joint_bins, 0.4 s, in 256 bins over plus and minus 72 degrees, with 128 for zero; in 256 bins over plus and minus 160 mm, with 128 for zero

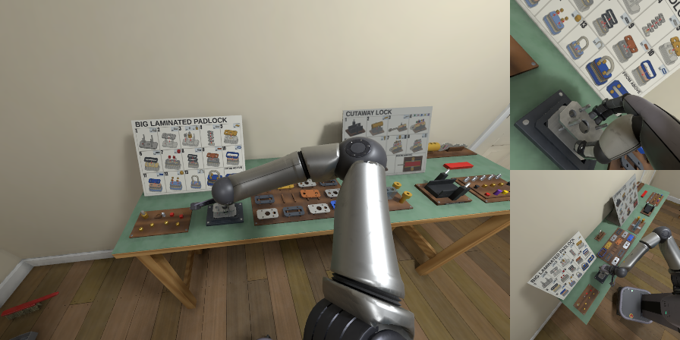R joints 129 47 43 118 -114 -64 101, 507 -166 50, 1 4 -100, 90 -43 -1, 35, tips 13 16 104, 20 63 105, 5 63 105, -8 36 47. Torso joints 711. Base. Head -32 40. Camera 123 -47 544, 65 -41 -64, -53 -85 0

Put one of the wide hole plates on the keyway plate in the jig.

126 127 127 128 126 129 130 63 128 128 128 128 128 128 128 128 128 128 128 128 128 128 128 128 128 128
